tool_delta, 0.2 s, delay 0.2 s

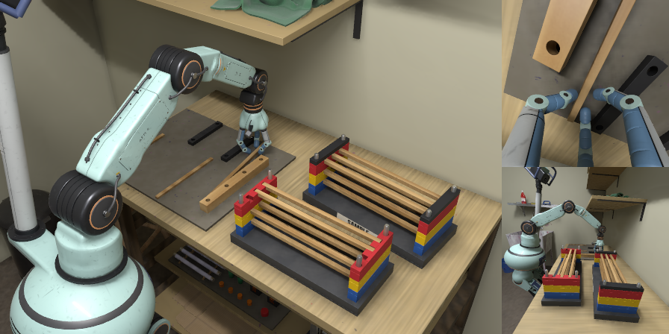R -27 1009 1395, 0 100 0, -77 0 64, 28, tips 0 -22 146, 19 11 147, -19 11 147. Base. Camera 1033, -2 61 79, 100 4 0

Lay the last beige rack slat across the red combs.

R500510478500500500501t500500500i499500500m500500500 B500500500
